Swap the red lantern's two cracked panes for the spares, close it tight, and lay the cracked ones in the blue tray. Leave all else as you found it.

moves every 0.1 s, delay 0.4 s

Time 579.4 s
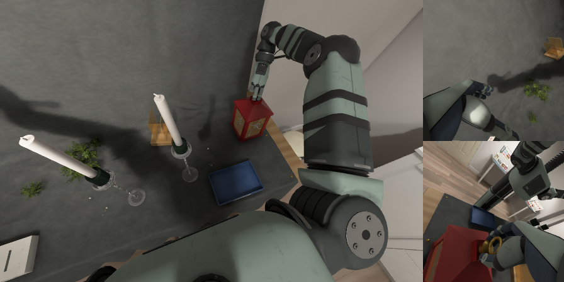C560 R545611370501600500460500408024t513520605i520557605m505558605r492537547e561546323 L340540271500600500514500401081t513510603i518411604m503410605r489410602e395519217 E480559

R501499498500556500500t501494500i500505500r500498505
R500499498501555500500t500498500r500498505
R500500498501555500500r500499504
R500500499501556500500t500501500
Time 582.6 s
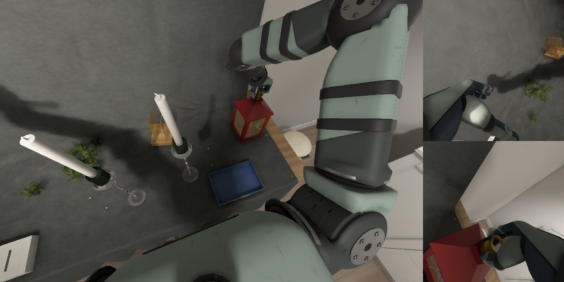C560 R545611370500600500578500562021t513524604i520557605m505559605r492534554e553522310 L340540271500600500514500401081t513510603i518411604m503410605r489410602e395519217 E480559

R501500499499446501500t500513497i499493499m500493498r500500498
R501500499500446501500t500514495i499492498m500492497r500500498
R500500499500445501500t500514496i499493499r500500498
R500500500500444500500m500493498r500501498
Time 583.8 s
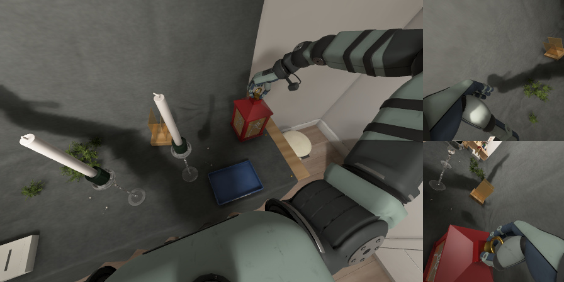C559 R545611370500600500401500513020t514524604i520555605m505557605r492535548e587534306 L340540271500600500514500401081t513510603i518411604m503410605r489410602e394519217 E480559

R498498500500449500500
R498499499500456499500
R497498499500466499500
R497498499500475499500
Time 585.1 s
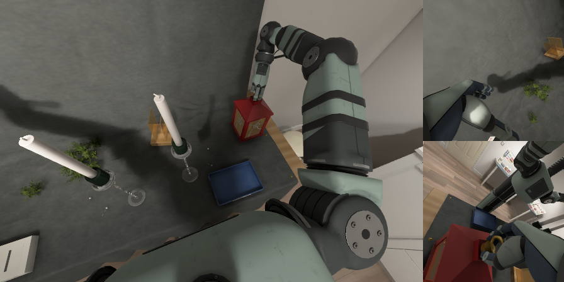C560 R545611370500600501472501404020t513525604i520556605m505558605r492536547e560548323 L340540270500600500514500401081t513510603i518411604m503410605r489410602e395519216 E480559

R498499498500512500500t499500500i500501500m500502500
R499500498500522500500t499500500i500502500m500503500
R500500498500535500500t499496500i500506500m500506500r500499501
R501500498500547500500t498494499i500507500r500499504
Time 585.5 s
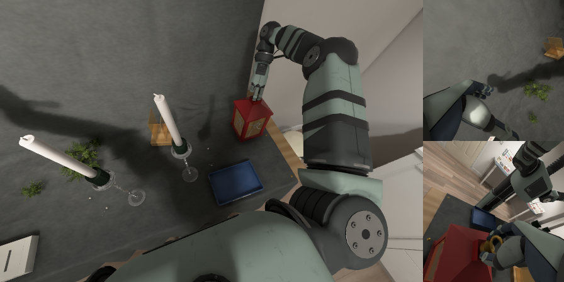C560 R545611370500600500469500405024t515521604i521557605m506558605r492536547e560548323 L340540270500600500514500401081t513510603i518411604m503410605r489410602e395519217 E480559

R502499497501554500500t499493499i499505500
R502499498501556500500t499495500r500499505
R501500498500556500500t500499500r500499505e540483470
R500500499500556500500
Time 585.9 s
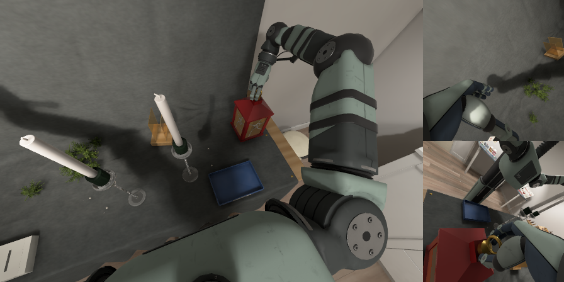C560 R544611370500600500434500425031t513518605i521561605m505563605r492535547e570542319 L340540270500600500514500401081t513510603i518411604m503410605r489410602e395519216 E480559

R500500499500555499500
R500500499501555499500r500500501
R500500499501556499500
R500499500501556500500e504492489
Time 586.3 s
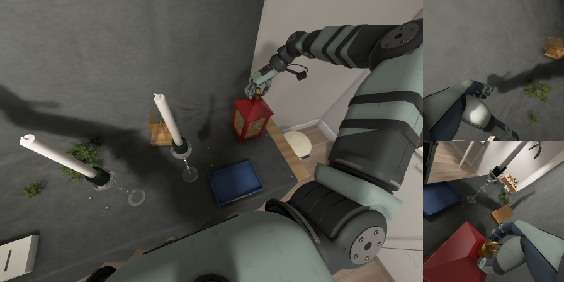C559 R545611370500600500400500499039t513513604i520564605m505565605r492534554e587534306 L340540271500600500514500401081t513510603i518411604m503410605r489410602e395519217 E480559

R500499500501556500500
R501499500501556499500
R501499501501555499500
R500499501501554499500
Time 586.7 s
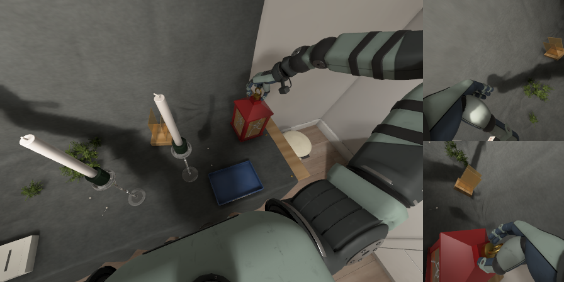C559 R544611369501600500432501573039t513514604i520565605m505565605r492534555e593530297 L340540271500600500514500401081t513510603i518411604m503410605r489410602e394519217 E480559

R500499500501555500500
R500499500501556500500
R501499500501548500500
R500500499500534500500
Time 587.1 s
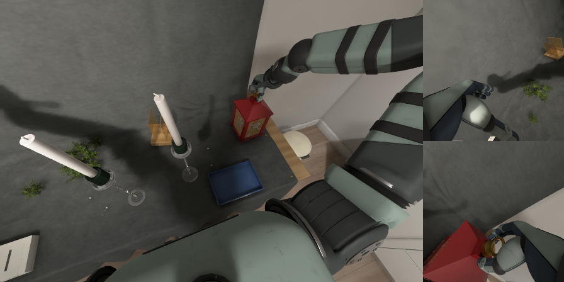C559 R545611370500600500507500600039t513514604i520565605m505565605r492534555e576521302 L340540271500600500514500401081t513510603i518411604m503410605r489410602e394519217 E480559

R501500499500519500500e481509509
R502500499500508500500
hold
hold
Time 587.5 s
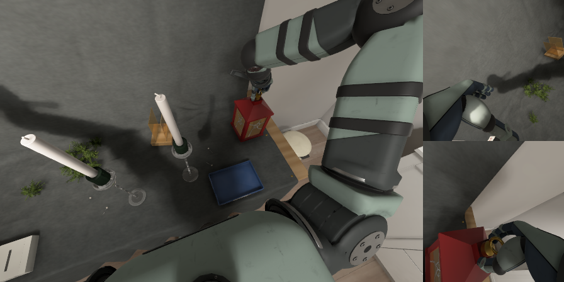C560 R545611370500600501572499570039t513514604i520565605m505565605r492534555e555522309 L340540271500600500514500401081t513510603i518411604m503410605r489410602e395519217 E480559

hold
Rt500503500i500497500m500496500
Rt500507500i500493500m500493500
Rt500510500i500490500m500490500
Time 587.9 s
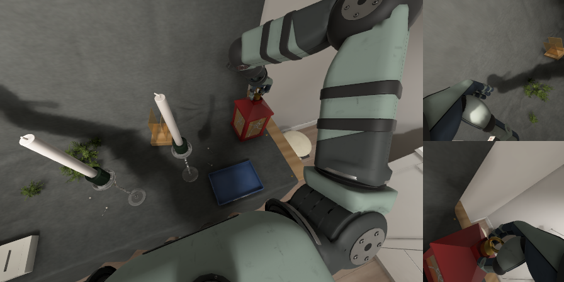C559 R545610370500600501580499561039t513514604i520565605m505565605r492534555e553523310 L340540271500600500514500401081t513510603i518411604m503410605r489410602e395519217 E480559

Rt500501500i500499500m500499500
Rt500502500i500500499m500499499r500500499
Rt501506498i499498499m500497498r500500498
Rt501513497i499495499m499494498
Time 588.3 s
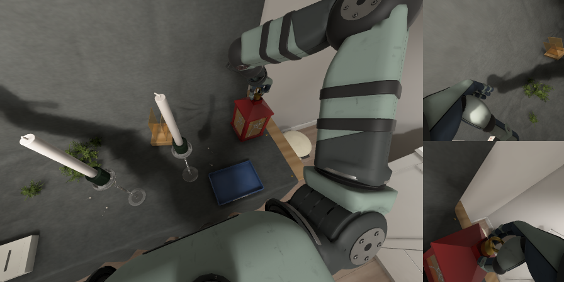C560 R544611370500600500579499561031t513517604i520560605m505561605r492534555e553523310 L340540271500600500514500401081t513510603i518411604m503410605r489410602e395519217 E480559

Rt501512497r500500498
Rt501512497i499492498m500491497r500500498
Ri500491498m500490497r500500498
Rt500508498i500493499m500492498r500500498
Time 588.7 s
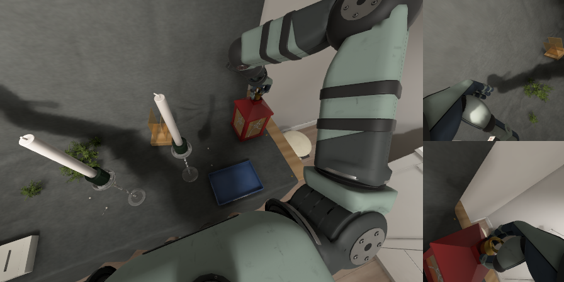C560 R544611370500600500579499561024t513523603i520559605m506560605r492534554e553523310 L340540271500600500514500401081t513510603i518411604m503410605r489410602e395519217 E480559

Rt499506498i500494499m500493498r500500498
Rt499508498r500500498
Rt499507498i499495499m500494498r500500498
Rt500509498i499494499m500493498r500501498
R501499498500485500500t500511497i499493498m500492497
R501500498500463500500t500512496m500491497
R501500497499449501500t500512497r500501499
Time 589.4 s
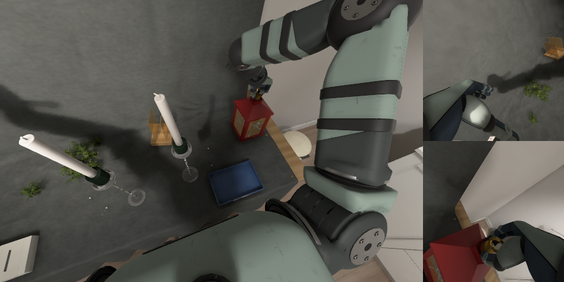C560 R544611370500600500579500561021t513524603i520557605m505559605r492534550e553523310 L340540271500600500514500401081t513510603i518411604m503410605r489410602e395519217 E480559

R501500497499446501500t500509498i499495499m500493498
R501501497500446501500t501511496i499493498m500491497
R501501497500446501500t501512496r500501499e561521482
R501501498500445501500
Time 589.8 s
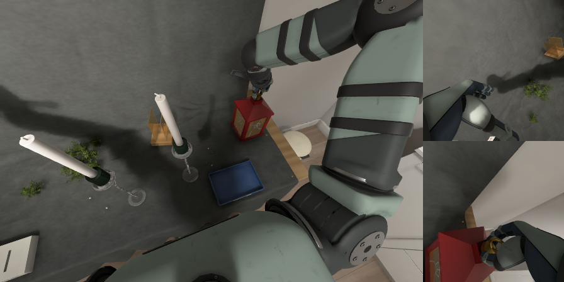C560 R545611369500600500545500589020t513525603i520557605m505559605r492535548e566520305 L340540270500600500514500401081t513510603i518411604m503410605r489410602e395519217 E480559

R501501498500444501500
R501500498500443500500
R501500499500443500500
R501500499500444500500
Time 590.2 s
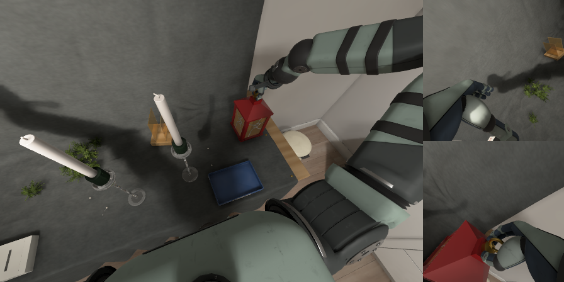C559 R545611369500600500467500594020t513525603i520556605m506558605r492536547e590527297 L340540271500600500514500401081t513510603i518411604m503410605r489410602e394519217 E480559

R501499500500444500500
R501499500499444500500
R501499500499444500500i499495499m499494498
R501499500500444500500
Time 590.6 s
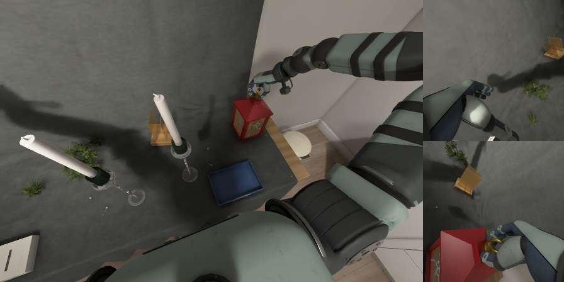C559 R545611369500600501408500539020t513524603i520556604m506557605r492536547e592533301 L340540271500600500514500401081t513510603i518411604m503410605r489410602e394519217 E480559

R500499501500444500500
R500499501499447500500
R499499500499454500500
R499499500500464500500
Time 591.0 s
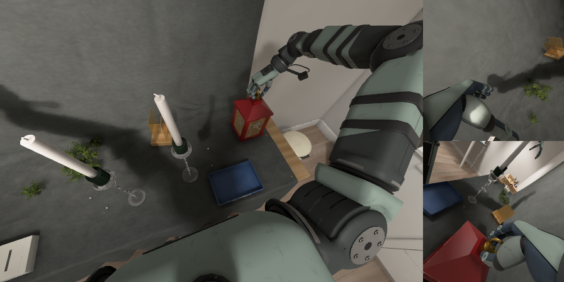C560 R546611370500600501409501458020t515524603i520556605m505557605r492536547e576538314 L340540271500600500514500401081t513510603i518411604m503410605r489410602e395519217 E480559

R499498500500473500500t498512497
R499498499500483500500
R499499499500493500500
Rt497512496
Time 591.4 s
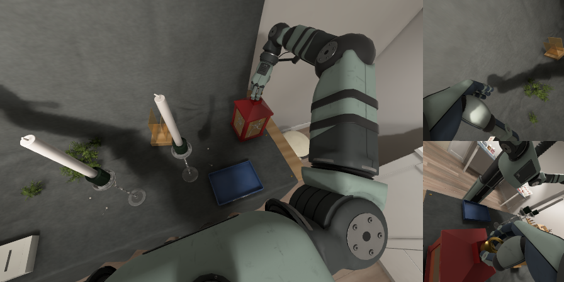C560 R546611370500600500457500410020t515524603i520557605m505558605r492536547e563547322 L340540271500600500514500401081t513510603i518411604m503410605r489410602e395519217 E480559

hold
hold
R498498498501502500500t499507498i500496499m500496499
R498498498501503500500t500501500i500499500m500499500
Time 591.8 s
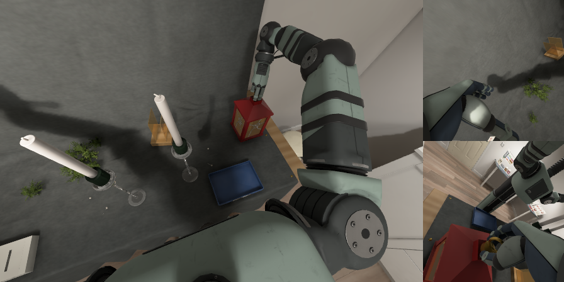C560 R546611370500600500472500404020t515524604i520557605m505558605r492536547e559549324 L340540271500600500514500401081t513510603i518411604m503410605r489410602e395519217 E480559

R498498498500504500500t501500500i500501500m500501500
R499498498500507500500t500499500
R499499498500515500500i500502500m500501500
R500499498501526500500t499500500m500502500
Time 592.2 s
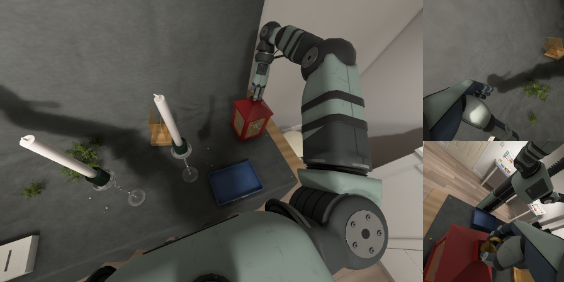C560 R545611370500600500471500404021t514523604i520557605m505558605r492536547e560548323 L340540271500600500514500401081t513510603i518411604m503410605r489410602e395519217 E480559

R501499498501540500500t499497500i500505500m500505500
R501499498500550500500t499493500i500506500m500506500r500499504
R501500498500555500500t498492500r500497505
R501500498500556500500t499494500r500498506e540481472
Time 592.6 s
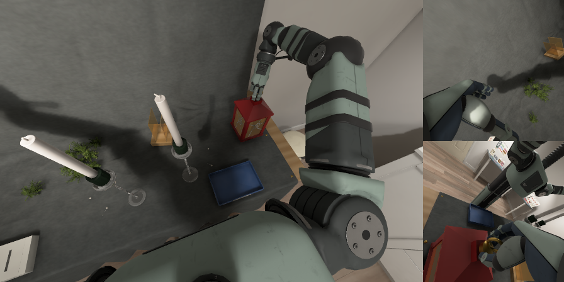C560 R545611370500600501451500413025t515521604i520559605m505559605r492536547e564546322 L340540270500600500514500401081t513510603i518411604m503410605r489410602e395519216 E480559

R501499498500556500500t499498500r500499505
R500499499501555499500
R500500499501555499500r500500502
R500500499501556500500r500500501e525496475
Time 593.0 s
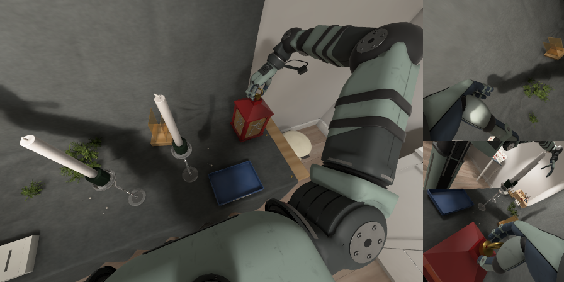C560 R545611370500600500403500474038t513514604i520564605m505565605r492534551e580537312 L340540270500600500514500401081t513510603i518411604m503410605r489410602e395519217 E480559

R500500500501556500500m501500500r500500501
R501499500501556499500
R501499500501556499500
R500499500501556500500
